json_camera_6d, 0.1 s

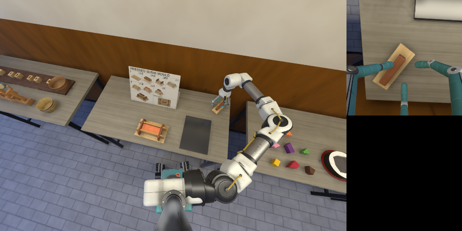R 372 -96 1080, 0 43 90, -76 -58 28, 54, tips 0 -34 200, 29 17 199, -29 17 200. Base. Camera 1019, -1 -43 -90
{"arm": {"position": [0.372, -0.096, 1.080], "rotation": [-0.645, 0.690, -0.327, -0.764, -0.582, 0.278], "gripper": 0.054, "thumb": [0.000, -0.034, 0.200], "index": [0.029, 0.017, 0.199], "middle": [-0.029, 0.017, 0.200]}, "base": [0.000, 0.000, 0.000]}

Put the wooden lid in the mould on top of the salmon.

{"arm": {"position": [0.408, -0.106, 1.091], "rotation": [-0.737, 0.615, -0.281, -0.676, -0.665, 0.317], "gripper": 0.055, "thumb": [0.000, -0.034, 0.200], "index": [0.029, 0.017, 0.199], "middle": [-0.029, 0.017, 0.199]}, "base": [0.000, 0.000, 0.000]}
